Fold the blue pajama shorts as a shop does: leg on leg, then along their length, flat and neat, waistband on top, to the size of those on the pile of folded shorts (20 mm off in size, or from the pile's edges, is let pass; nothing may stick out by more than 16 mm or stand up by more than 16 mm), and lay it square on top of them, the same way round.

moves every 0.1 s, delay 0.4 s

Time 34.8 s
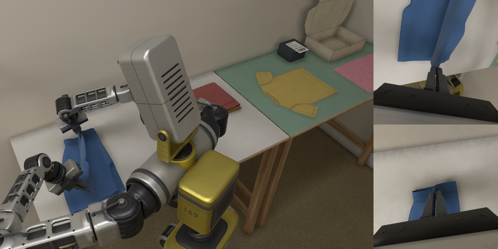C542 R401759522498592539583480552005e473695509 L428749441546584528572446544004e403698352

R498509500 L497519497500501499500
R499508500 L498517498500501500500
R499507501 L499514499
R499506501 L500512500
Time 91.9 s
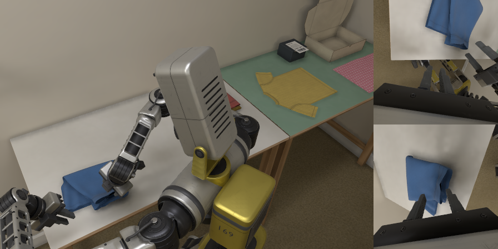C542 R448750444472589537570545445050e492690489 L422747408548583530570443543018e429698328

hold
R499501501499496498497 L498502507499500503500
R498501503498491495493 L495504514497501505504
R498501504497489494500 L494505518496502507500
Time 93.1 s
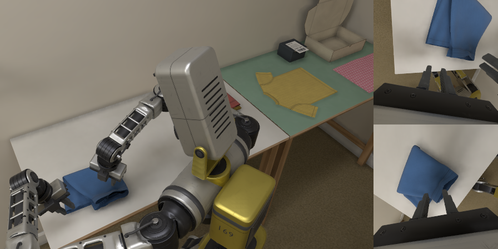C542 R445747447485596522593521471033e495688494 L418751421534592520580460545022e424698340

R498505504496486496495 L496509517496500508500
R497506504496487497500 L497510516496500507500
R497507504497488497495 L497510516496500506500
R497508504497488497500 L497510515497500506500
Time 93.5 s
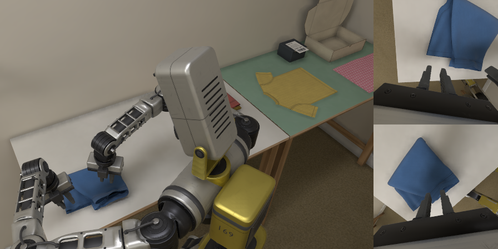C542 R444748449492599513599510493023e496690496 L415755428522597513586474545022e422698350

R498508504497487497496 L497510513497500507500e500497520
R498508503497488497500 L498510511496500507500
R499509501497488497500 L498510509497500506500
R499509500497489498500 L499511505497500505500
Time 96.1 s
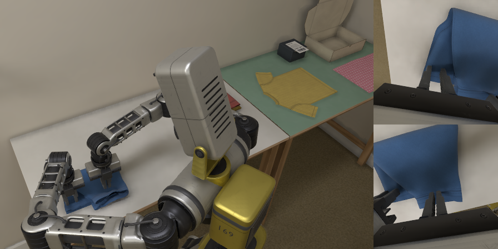C542 R443760452500600500589500546005e498698497 L412770440500600500588500547021e422701370

L500505500
L500505500
hold
hold
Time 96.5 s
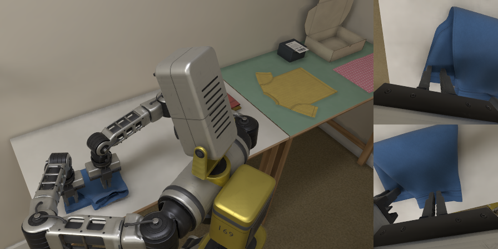C542 R443760452500600500589500546005e498698497 L412771441500600500588500547021e422701371

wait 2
R500503498
R501506496
R502509495
R503510494
R503510494 L500504500
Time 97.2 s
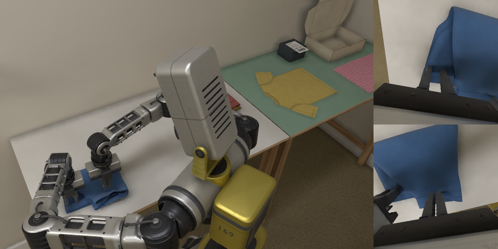C542 R443760452500600500589500546005e498698497 L412771441500600500588500547021e422701371

R503509494
R503509494
R503509494
R503509495
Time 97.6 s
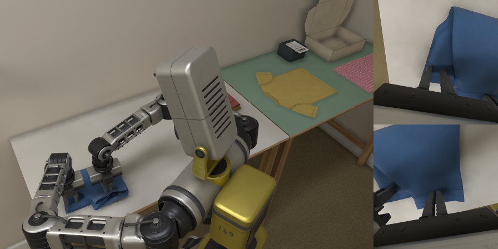C542 R444764449500600500589500547005e497700496 L412771441500600500588500547021e422701371

R502507495
R501504497
hold
hold
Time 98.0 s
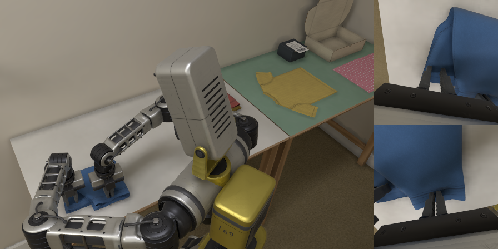C542 R445768446500600500589500546005e497702495 L412771441500600500588500547021e422701371

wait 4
L500505500
hold
hold
hold
R499502500
R499503500
R500503500
R500503501
R500503501 L500504500
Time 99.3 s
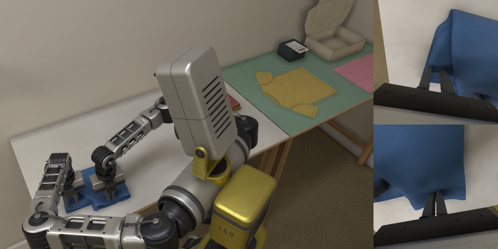C542 R446769445500600500589500546005e497703495 L412771441500600500588500547021e422701371

R500503500
R500503500
hold
R500503500
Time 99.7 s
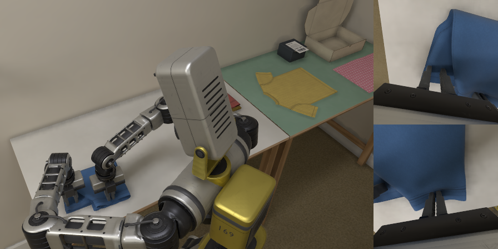C542 R446770445500600500589500546005e497703495 L412771441500600500588500547021e422701371

R501503499 L500505500
R501503498
R501503497
R502502497
R502502497
R501503497
R501503496
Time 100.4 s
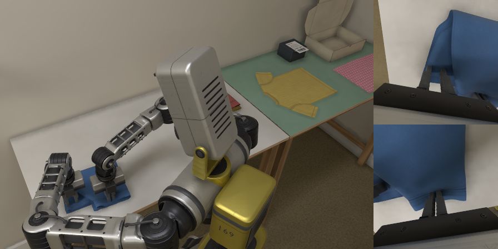C542 R446770445500600500589500546005e497703495 L412771441500600500588500547021e422701371

hold
R501502499
R501503499499499500512
hold
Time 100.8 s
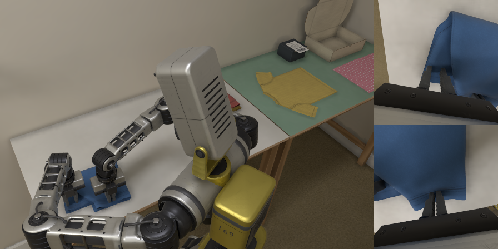C542 R447770444500600500589500546005e497703494 L412771441500600500588500547021e422701371

hold
R500503501
R500503501500500499512
hold
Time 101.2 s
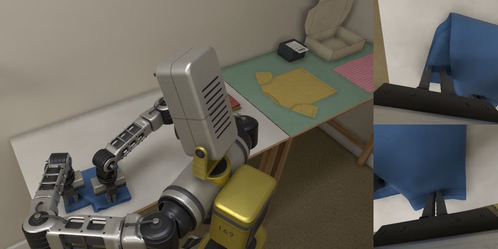C542 R447771443500600500588500547013e497704494 L412771441500600500588500547021e422701371

hold
hold
R500503501500501500512
hold
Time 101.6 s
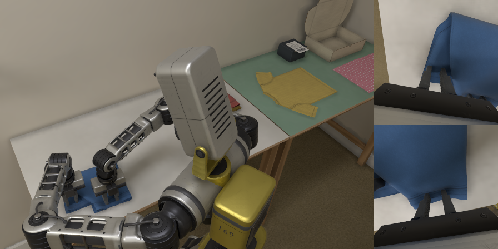C542 R447770443500600500588500547028e497704494 L412771441500600500588500547021e422701371

R500504501
hold
R500503501500500499512
hold
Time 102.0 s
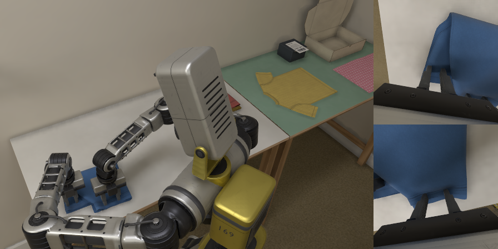C542 R447770443500600500588500547039e497704494 L412771441500600500588500547021e422701371

L500506500
R500503501500500500500
R500504501500500500513
hold
hold
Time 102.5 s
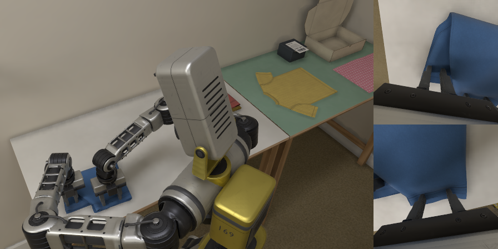C542 R447770443500600500588500547051e497704494 L412771441500600500588500547021e422702371

R499503501
R499503501500500500512
hold
hold
hold
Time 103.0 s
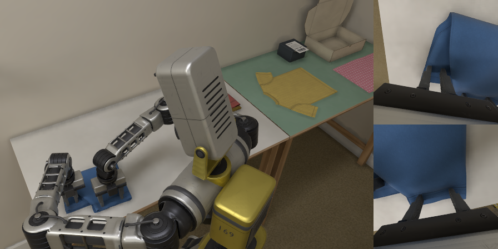C542 R447770443500600500588500547063e497704494 L412771441500600500588500547021e422702371

R500503501500500499512
hold
hold
R500504501
R500504501500500500512
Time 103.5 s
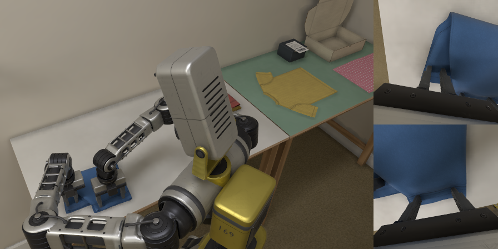C542 R447770443499600500588501547075e497704494 L412771441500600500588500547021e422702371

hold
hold
hold
R499503501500500499513
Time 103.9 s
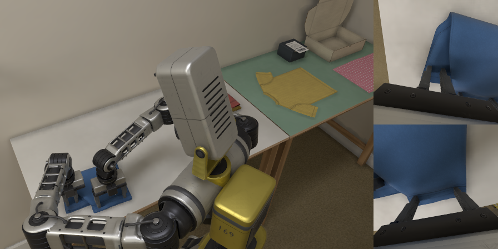C542 R447770443500600500588500547086e497704494 L412771441500600500588500547021e422702371

hold
hold
hold
hold
hold
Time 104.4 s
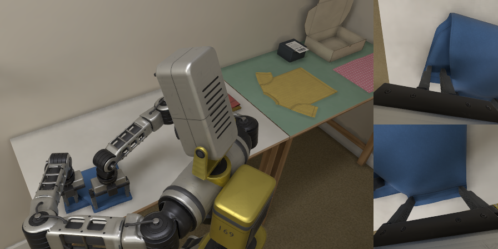C542 R447770443500600500588500547109e497704494 L412771441500600500588500547021e422702371

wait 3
R500503501
R501503500
R502503499
R502504498
R502503497
R502503496
R502504496
R502503496
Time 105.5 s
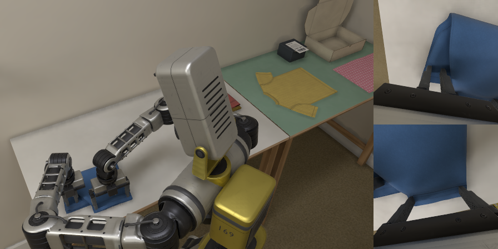C542 R447770442500600500588500547109e496704494 L412771441500600500588500547021e422702371

R502503497
hold
hold
R500494500
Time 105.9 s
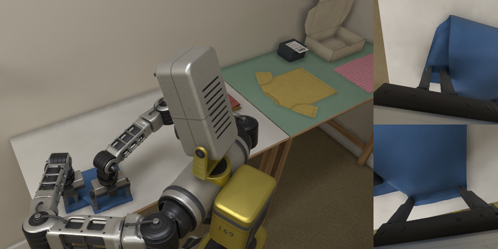C542 R448771441500600500588500547109e496704493 L412771441500600500588500547021e422702371

R500488500499500499496
R499486501
R498487504500501500490 L500505500
R497488508500501500486
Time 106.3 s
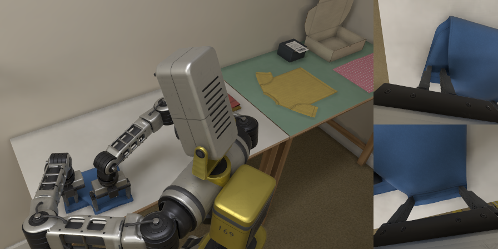C542 R448771441500600500588500547109e496704493 L412771441500600500588500547021e422702371

R496489513500500500475
R495490520
R493491525500500500484
R492493529
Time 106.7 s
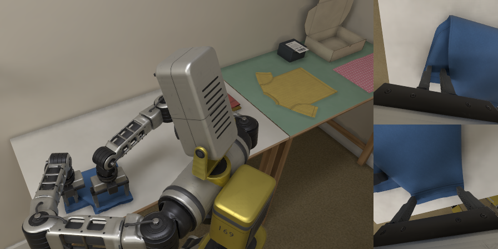C542 R448765441500600500588500547100e496701494 L412771441500600500588500547021e422702371

R491494530500500499483
R491496530
R490498529500500500489
R490500526
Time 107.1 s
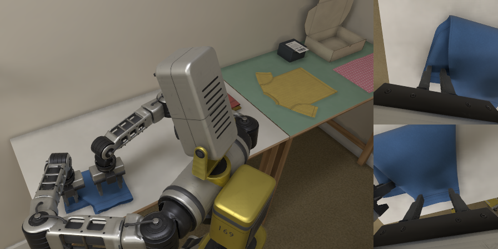C542 R446760449500600500588500547059e499698498 L412771441500600500588500547021e422702371

R490502524500500500490
R490503522
R490504521500500500491
R491505519 L500504499
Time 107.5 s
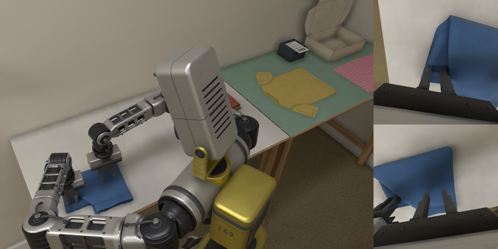C542 R442758462501600500588500547031e501697502 L412771441500600500588500547021e422702371

R491506518500500500496
R491506516
R493506513
R496504508
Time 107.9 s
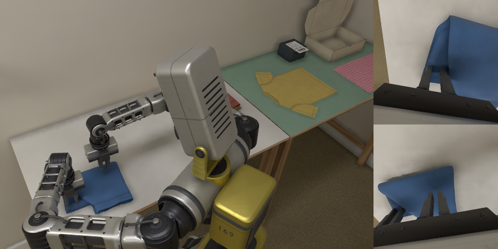C542 R438759472501600499588500547012e502697503 L412771441500600500588500547021e422702371

hold
hold
hold
L500505500
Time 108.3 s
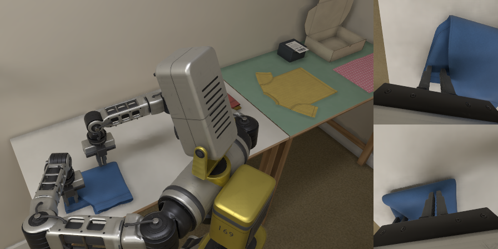C542 R434761479501600499588500547006e501698502 L412771441500600500588500547021e422701371

R500501501
R499503503
R497505504501500501500
R497507504501499501500
R497509504
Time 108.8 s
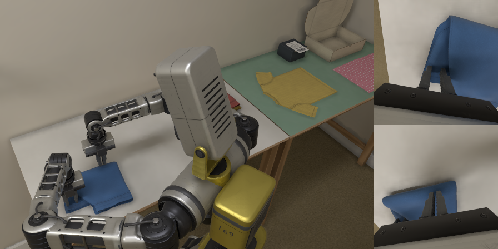C542 R434762480501600499588500547006e501698502 L412771441500600500588500547021e422702371

R498510503500499500500
R499510500
R500509499500500500497
R500508500
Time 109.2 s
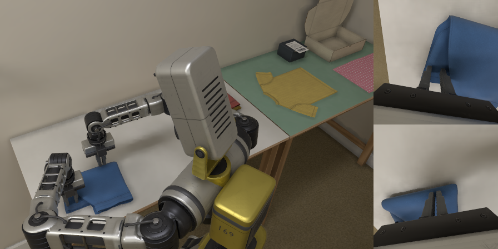C542 R433763481500600500588500547006e501699501 L412771441500600500588500547021e422702371

R499504501500500500508
hold
hold
R500501500
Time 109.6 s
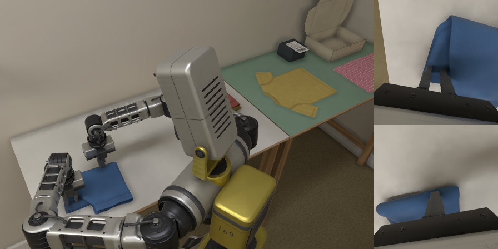C542 R433768481500600500588500548000e501701501 L412771441500600500588500547021e422702371

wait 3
R499502500
R499503500
R500503500
R500503500
R500503501
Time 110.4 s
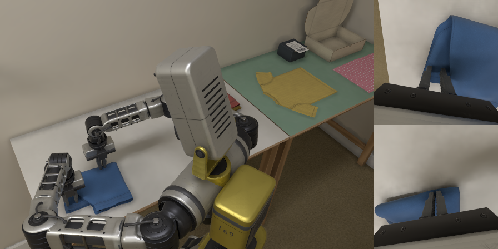C542 R433768481500600500588500548006e501702501 L412771441500600500588500547021e422702371

hold
R499502500500500500497
R499502500500500500511
hold
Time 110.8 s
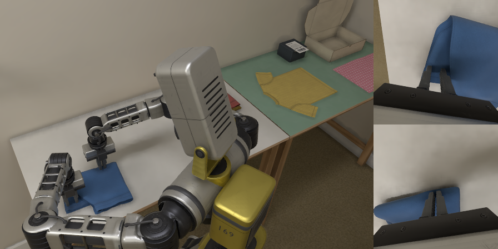C542 R433769481500600500588500548006e501702501 L412771441500600500588500547021e422702371

R500502501
hold
R500500500500500500512
hold
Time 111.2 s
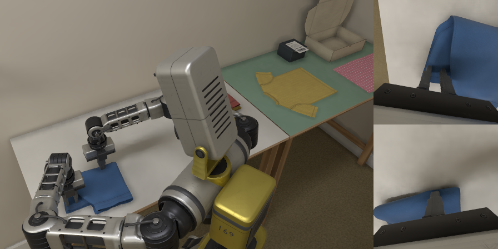C542 R432769481500600500588500548000e501702500 L412771441500600500588500547021e422702371

R499502500500500500512
R499503500
R500503500500500500511
hold
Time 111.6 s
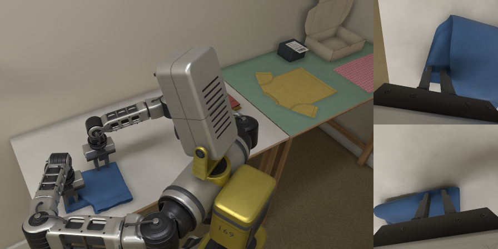C542 R433769481500600500588500548028e501702501 L412771441500600500588500547021e422702371

R499503501500500500513
hold
R500503500500500499511
R500504500
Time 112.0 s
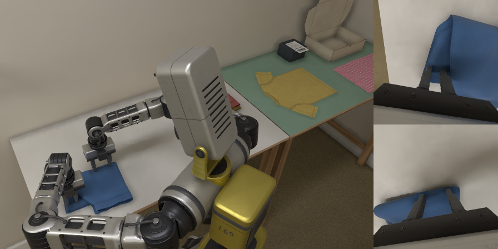C542 R433769481499600501588500548051e501702501 L412771441500600500588500547021e422702371

R499504500500500500512
R500503500
R500503500500500500513
hold
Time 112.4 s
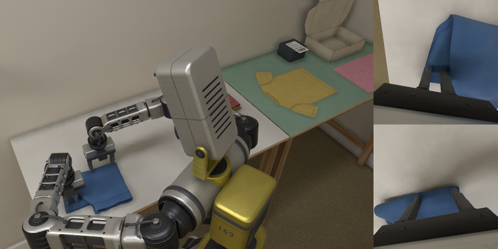C542 R433769482500600501588500548074e501702501 L412771441500600500588500547021e422702371

hold
hold
hold
hold
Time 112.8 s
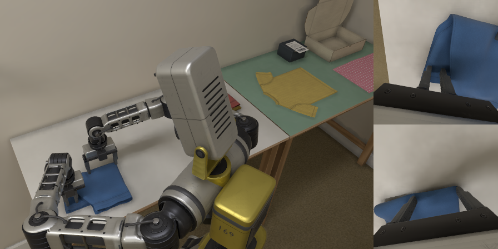C542 R433770482499600501588500548098e501702501 L412771441500600500588500547021e422702371

R499495500500502499500 L500497500
R500488500499503499500 L500490500
R500484500499504500500 L500486500
R500483500500505500497 L500484500
R501485500500506499500 L499487501
R502488500500508499500 L499491502500500500503
R504490501500511500500 L499493505
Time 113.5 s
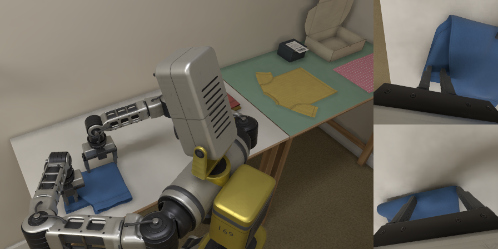C542 R433767482500600500589500546098e501701501 L412769441500600500589500547021e422701370

R506491502500514500495 L499493507500500500494
R508492503500515500500 L499494511
R510493503500515500497 L499495514
R513493504500515500500 L499495516500499500500
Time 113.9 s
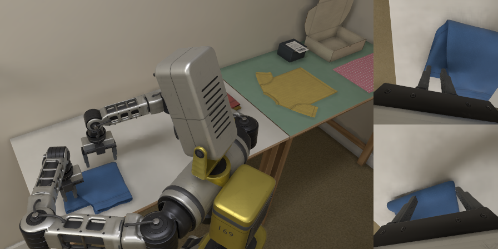C542 R433761482501600500593499537095e501698502 L412764441500600500588500547024e422698370

R514493504500516500496 L499495517500499500496
R515494505500516500500 L498496518
R515495505500515499497 L498497519
R515496505500515499500 L498498519
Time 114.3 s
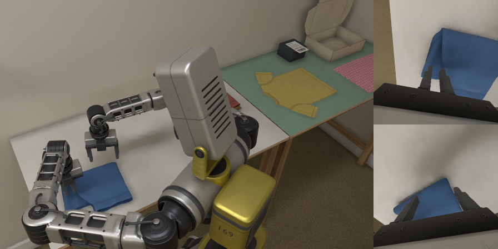C542 R436757483500600500599500515087e505696505 L411761446500600500588500547018e422697375

R514497504500516500496 L499498517500499500496
R512498504500516500500 L499498514
R510498504500516500500 L499499512
R508499504499516500500 L500500511
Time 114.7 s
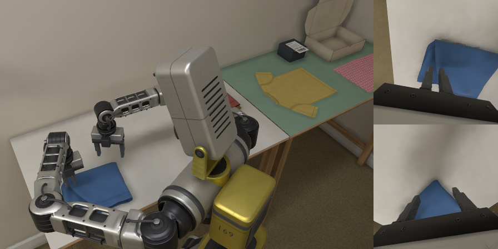C542 R443754485500600500600500491080e510695511 L411759453500600500588500547014e424697383

R507500503498516501495 L500501510
R507501503498516501500 L500502508
R507500503498516501497 L500502508500500501503
R506500502498516501500 L500503508
